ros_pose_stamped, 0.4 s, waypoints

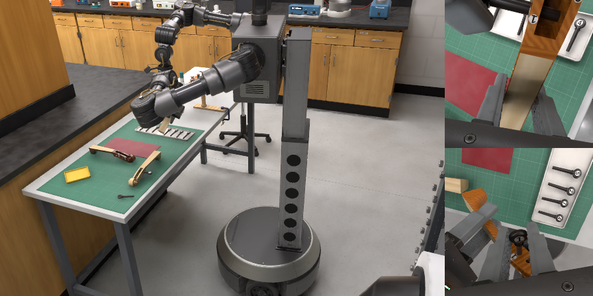R 474 22 1029, 0 13 -99, 25 -96 -13, 19. L 460 78 953, 38 -42 -82, -91 1 -42, 27. Base. Camera -165 1629 1759, 20 -84 -51, -98 -21 -4
right_pose: {position: {x: 0.4741, y: 0.0222, z: 1.0293}, orientation: {x: -0.990, y: -0.123, z: -0.010, w: 0.065}}
right_gripper: {position: 0.0193}
left_pose: {position: {x: 0.4597, y: 0.0776, z: 0.9531}, orientation: {x: 0.636, y: -0.712, z: 0.296, w: 0.000}}
left_gripper: {position: 0.0275}
base: {forward: 0.0000, left: 0.0000, turn_left: 0.000}

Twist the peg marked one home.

right_pose: {position: {x: 0.4689, y: 0.0232, z: 1.0268}, orientation: {x: -0.990, y: -0.125, z: -0.011, w: 0.067}}
right_gripper: {position: 0.0000}
left_pose: {position: {x: 0.4628, y: 0.0776, z: 0.9548}, orientation: {x: 0.650, y: -0.701, z: 0.294, w: 0.011}}
left_gripper: {position: 0.0000}
